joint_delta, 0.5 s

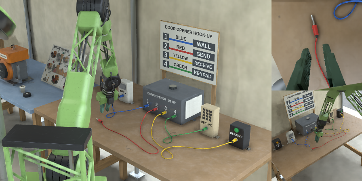R joints 5 35 122 63 18 -109, 781 9 883, 27 26 -93, 69 -72 0, 24. Torso joints 593. Base. Camera -1322 -487 1880, 92 14 -38, 14 -99 -2

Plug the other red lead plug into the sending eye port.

R479550477593487426500 B500500500
